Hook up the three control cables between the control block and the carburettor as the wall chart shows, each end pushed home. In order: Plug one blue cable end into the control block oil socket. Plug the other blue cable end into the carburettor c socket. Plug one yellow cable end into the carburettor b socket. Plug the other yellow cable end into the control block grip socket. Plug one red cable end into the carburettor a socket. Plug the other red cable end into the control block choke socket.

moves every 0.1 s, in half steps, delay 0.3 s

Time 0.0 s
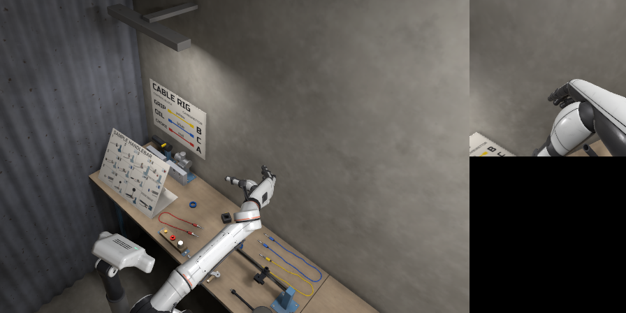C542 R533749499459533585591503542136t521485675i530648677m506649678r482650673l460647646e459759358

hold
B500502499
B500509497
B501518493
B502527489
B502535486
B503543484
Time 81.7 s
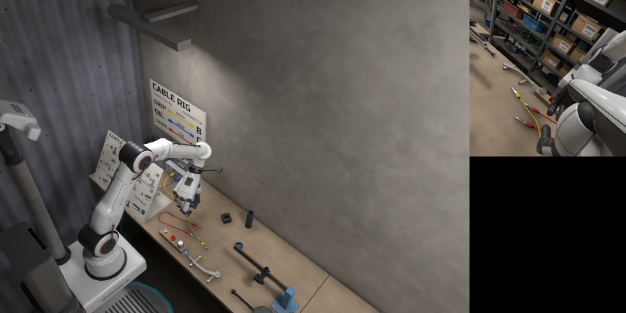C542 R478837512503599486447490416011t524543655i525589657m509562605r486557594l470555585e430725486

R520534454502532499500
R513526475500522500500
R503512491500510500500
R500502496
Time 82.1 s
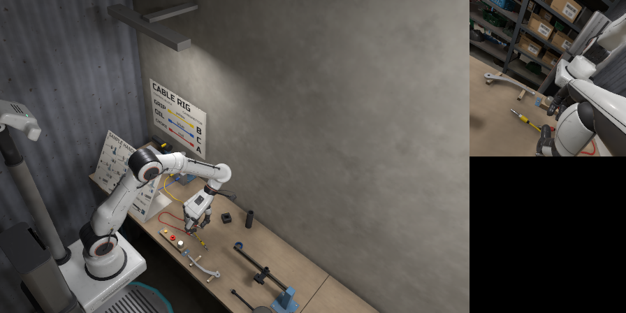C542 R485843495498599488424491436011t524543655i525589657m509562605r486557594l470555585e438726479

hold
hold
hold
hold
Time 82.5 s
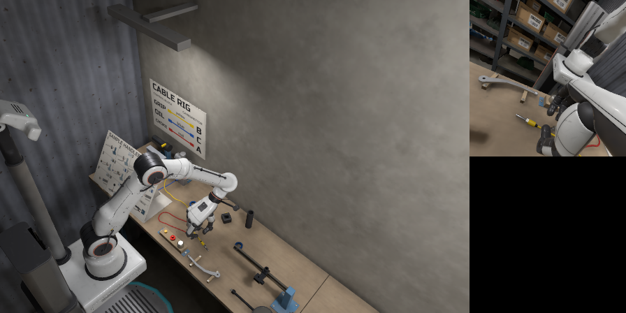C542 R487847491497599489417491444011t524543655i525589657m509562605r486557594l470555585e442728477

R497500499
hold
hold
hold
R505506490502498496500
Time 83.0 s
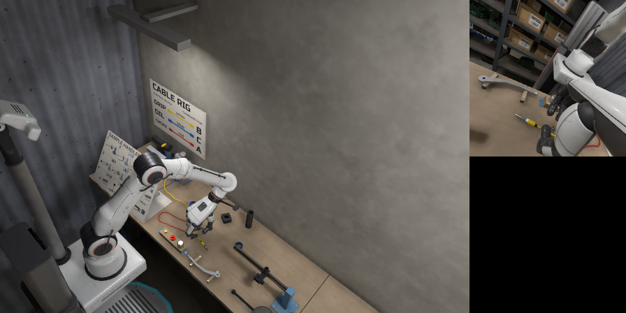C542 R487847492497599489418491444011t524543655i525589657m509562605r486557594l470555585e441728477

R513516480504498495500
R515524476506496494500
R514530477506494491500
R506528484506496491500
R500524493
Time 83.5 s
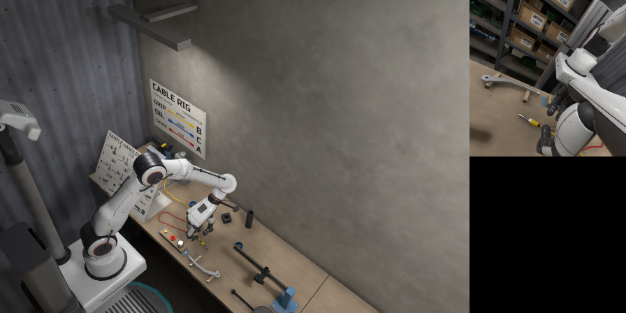C542 R488849490499599490418493443011t524543655i525589657m509562605r486557594l470555585e442728477

R499520498
R500518500
hold
hold
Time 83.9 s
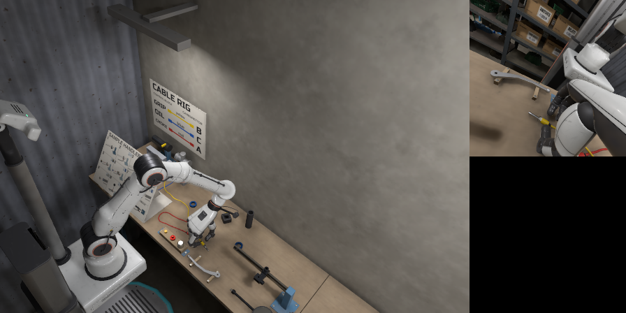C542 R491856487504600493419499441011t524543655i525589657m509562605r486557594l470555585e442727475

hold
hold
Rt500505500i500497500
Rt500507500i500495500
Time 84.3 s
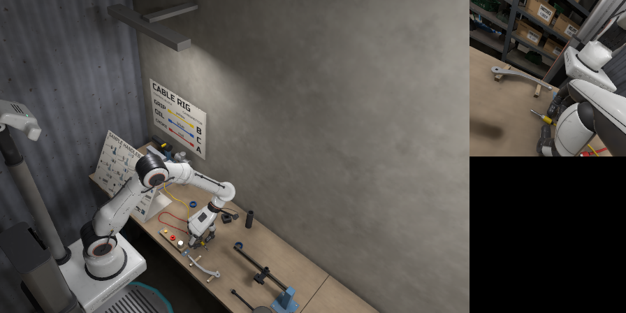C542 R491858487504600493419499441011t524543655i525589657m509562605r486557594l470555585e443729476

Ri500495500
Ri500495500
Ri501495500
Rt500502500i501495500
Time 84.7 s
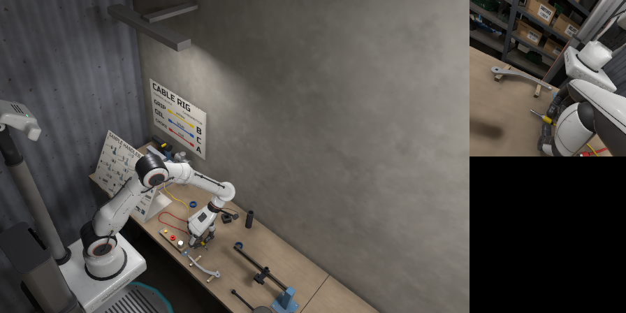C542 R491858487504600494419499441004t524548655i525586657m509561605r486557594l470555585e443728476

Rt500503500i501495500
Rt500499500i500499499
Rt500502498i500497497m500500499r500500498l500500498
R499500498t501506497i501494496m500500496r500500496l500500496
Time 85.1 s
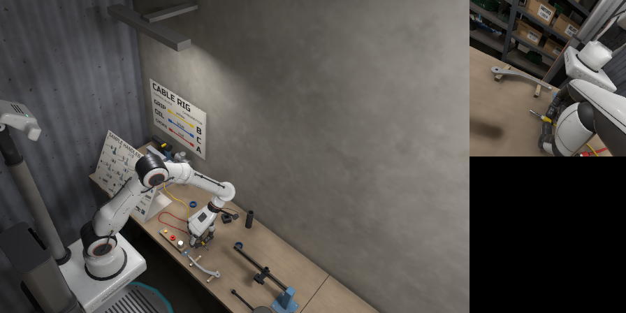C542 R491858487504600494419499441000t524550655i526581657m509561605r486557594l470555585e443728476

R499498498t501509496i501492496m500500495r500500496l501500496
R499490498m500500495r500500496l501501496
R499482498i501493497m500500495r500500496l501501496
R497474499m500500496r500500496
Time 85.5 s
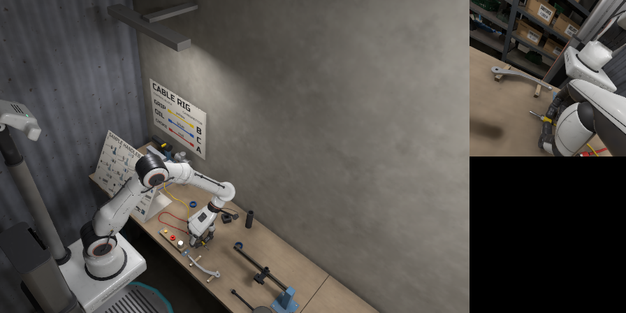C542 R491858487504600494419499441000t524551654i526579656m509562603r486557591l470555582e443729476

R497470499t501508496m500500496r500501496l500501497
R499472498i501492497m500500496r500501496l500501497
R499480498m500500496r500501496l500501497
R499490498m500500496r499501496l500501497
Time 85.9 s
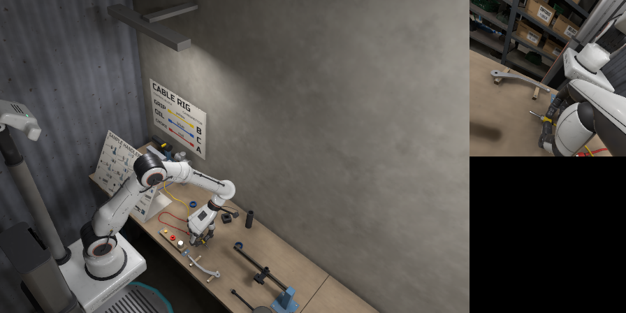C542 R491854487504600494419499441000t524551654i526579656m509562597r486557586l470556578e442727475

hold
Rm500502498r499502498l500501498
hold
R499496498499498498500t502511496i502491495r500502499l500501500
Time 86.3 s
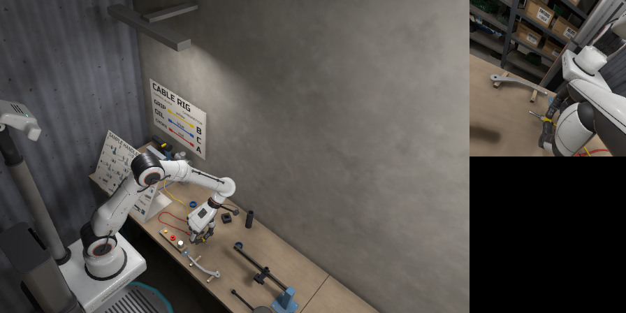C542 R491851487504600494419499441000t524552654i526579656m509562591r486558581l469558574e440725474

R497482499499492498500t503517492i503485491r500501500
R498466504499482498500t503519490i504482489r500501500
R500440519498470497500t503520490i504481489
R501420538498460497500m500500499r500501499
R500408559498454497500
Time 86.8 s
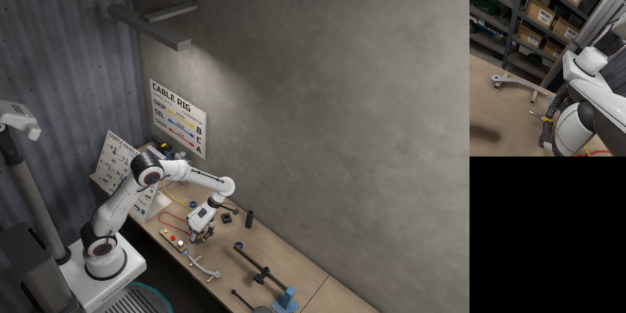C542 R491849487505600493421500439000t524552654i526579656m509564590r486560580l469559573e439725474

R497404573497452495500l501500499
R492406584497450495500
R486414588498450497500
R479422592499452498500
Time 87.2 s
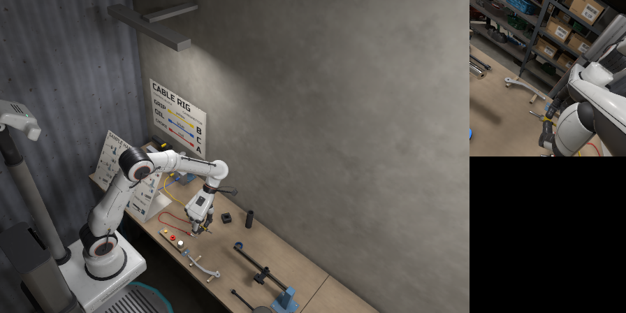C542 R491834494509599495441501419000t524553654i526578656m509564589r486561580l469560573e429719475

R472428597499452498500
R463438601499450498500
R455448603500452500500
R445458602501456502500
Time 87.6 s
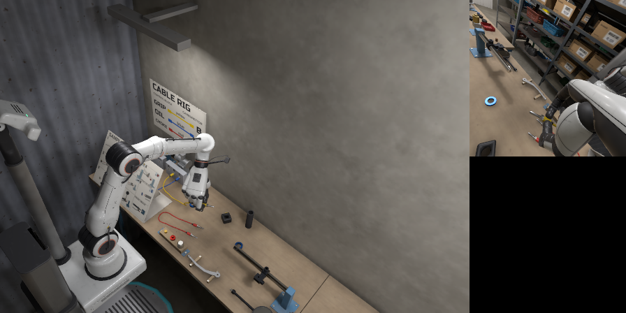C542 R489815514513599498474501403000t524553654i526578656m509564589r486561579l469560572e419716477

R438468600502458503500
R430482598502458506500
R422494593502462506500
R414506592501466509500
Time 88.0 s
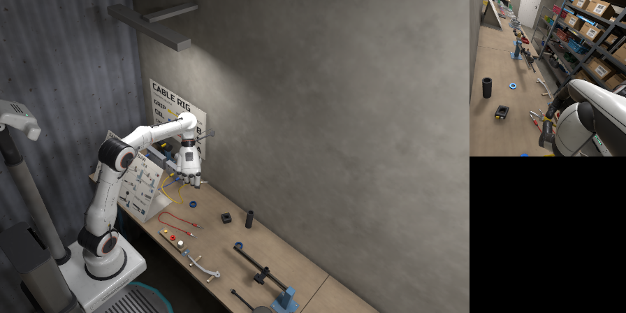C542 R480803536513599501509500400000t524553654i526578656m509564589r486561579l469560572e412715482

R413518583500470512500
R410532578500472514500
R410542570501476516500
R409550569503478515500
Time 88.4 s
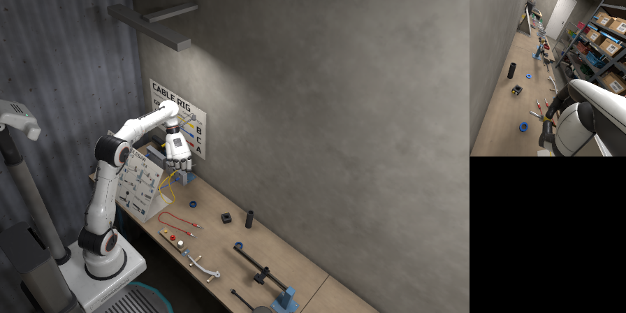C542 R463801557508600503537500407000t524553654i526578656m509564589r486561579l469560572e407718489

R412554567503480512500
R411560565505484511500
R412564562505486508500
R413564557508486505500
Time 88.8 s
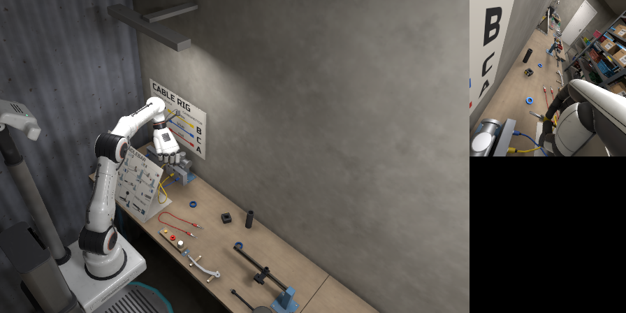C542 R443810573497600502553503415000t524553654i526578656m509564589r486561579l469560572e402723498

R410564556509488503500
R410568556513490501500
R417570556516492499500
R430568550517494496500
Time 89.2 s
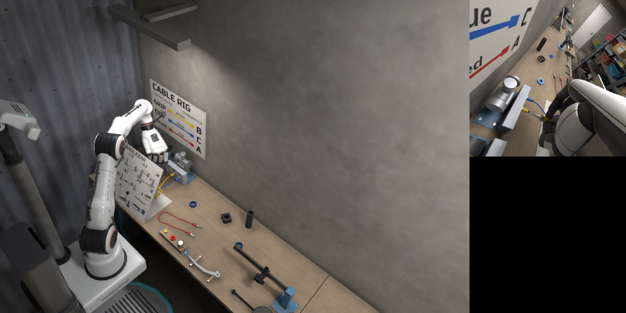C542 R424823587492600503562507422000t524553654i526578656m509564589r486561579l469560572e397730508

R445564543517494496500
R467552531515496497500
R486538519511498498500
R497518507
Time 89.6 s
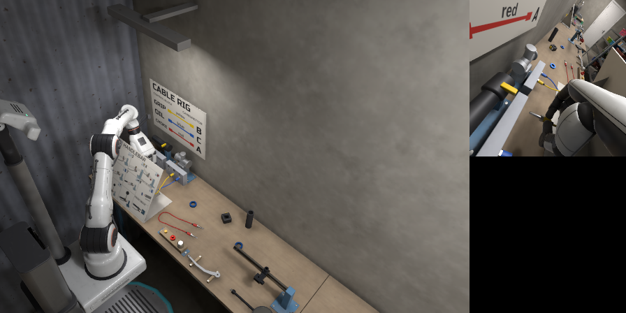C542 R407838600494599511567512427000t524553654i526578656m509564589r486561579l469560572e389738516

hold
hold
R501498497503500501500
hold
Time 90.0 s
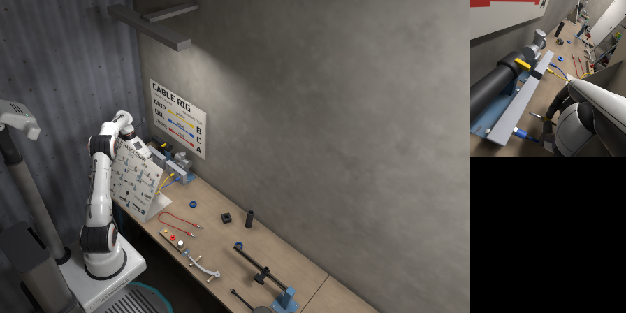C542 R402847606496599517569514429000t524553654i526578656m509564589r486561579l469560572e386742519

hold
hold
hold
hold
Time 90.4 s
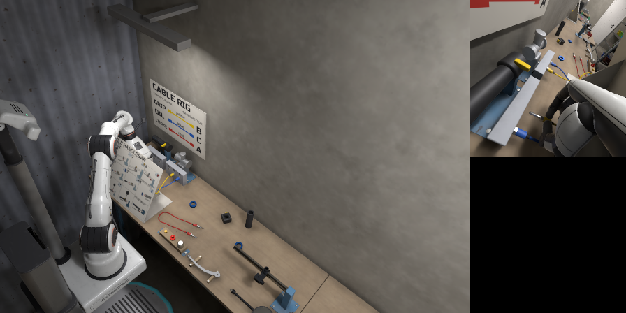C542 R402847606496598518569516429000t524553654i526578656m509564589r486561579l469560572e386741518

R502498496
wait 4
R504498502500502500500
R510498508500504500500
R511500510
